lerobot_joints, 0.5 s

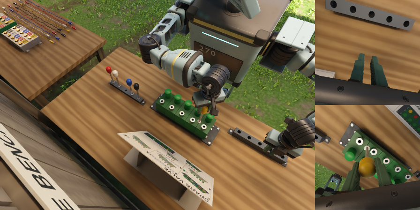R joints 110 -3 -80 85 93 -99 -141, 407 96 257, -1 0 -100, 76 -65 -1, 30. L joints 95 82 -79 121 88 -89 38, 374 408 171, 0 -1 -100, 1 100 -1, 14. Torso joints 472. Base. Camera 811 170 904, -41 -33 -85, -59 81 -3
{"right_j1.pos": 110.4, "right_j2.pos": -2.9, "right_j3.pos": -80.5, "right_j4.pos": 84.6, "right_j5.pos": 92.5, "right_j6.pos": -99.5, "right_j7.pos": -141.4, "right_grip.pos": 27, "left_j1.pos": 95.1, "left_j2.pos": 81.9, "left_j3.pos": -78.8, "left_j4.pos": 120.5, "left_j5.pos": 88.1, "left_j6.pos": -89.5, "left_j7.pos": 38.2, "left_grip.pos": 13, "t1.pos": 472.1, "forward.pos": 0.0, "left.pos": 0.0, "turn_left.pos": 0.0}

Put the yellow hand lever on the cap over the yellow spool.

{"right_j1.pos": 110.0, "right_j2.pos": -8.6, "right_j3.pos": -80.7, "right_j4.pos": 77.9, "right_j5.pos": 91.3, "right_j6.pos": -99.0, "right_j7.pos": -161.3, "right_grip.pos": 0, "left_j1.pos": 95.1, "left_j2.pos": 81.9, "left_j3.pos": -78.8, "left_j4.pos": 120.5, "left_j5.pos": 88.1, "left_j6.pos": -89.4, "left_j7.pos": 38.2, "left_grip.pos": 13, "t1.pos": 472.1, "forward.pos": 0.1, "left.pos": 0.0, "turn_left.pos": 0.0}
